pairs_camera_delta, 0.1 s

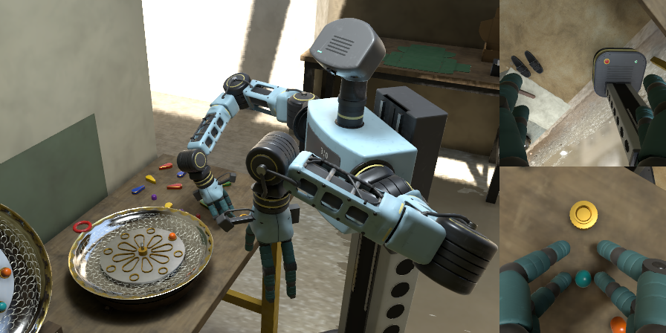R -73 151 1519, 43 76 49, 9 50 -86, 25, tips 19 -19 131, 19 21 131, -19 20 131, -19 -20 131. L 34 177 860, -1 86 50, -27 -49 83, 112, tips 19 66 131, 19 -66 131, -19 -66 131, -19 66 131. Base. Camera 919, 1 -87 -50

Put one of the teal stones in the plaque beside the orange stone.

R: position x=+0 y=+2 z=+1 rotation rx=+0.0 ry=-0.1 rz=+0.2 grip=-8 thumb thumb_x=+0 thumb_y=+5 thumb_z=+0 index index_x=+0 index_y=-4 index_z=+0 middle middle_x=+0 middle_y=-5 middle_z=+0 ring ring_x=+0 ring_y=+5 ring_z=+0 | L: position x=+0 y=+0 z=+0 rotation rx=+0.0 ry=+0.0 rz=+0.1 | base forward=+0 left=+0 turn_left=+0.0
